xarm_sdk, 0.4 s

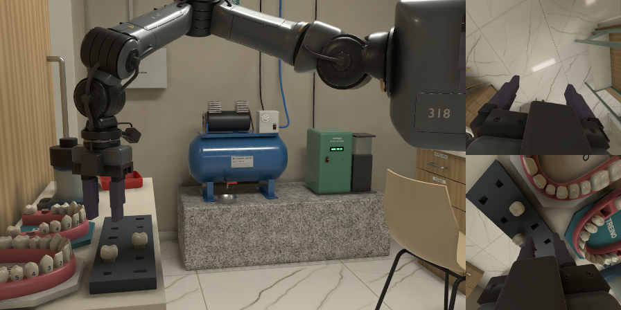R 336 -612 80, 0 0 -100, 16 -99 0, 39. L 321 12 319, 0 0 -100, 0 -100 0, 94. Base. Camera 1015 -56 333, -90 -40 -17, -41 91 0
right.set_servo_cartesian([336.3, -612.0, 79.9, 179.7, -0.1, 9.4])
right.set_gripper_position(356)
left.set_servo_cartesian([320.7, 12.2, 319.4, -180.0, 0.1, 0.1])
left.set_gripper_position(850)
base.move(0.0, 0.0, 0.0)

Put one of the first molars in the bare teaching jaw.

right.set_servo_cartesian([318.9, -550.6, 70.3, 180.0, -0.1, 34.2])
left.set_servo_cartesian([320.7, 12.2, 319.6, -180.0, 0.0, 0.1])
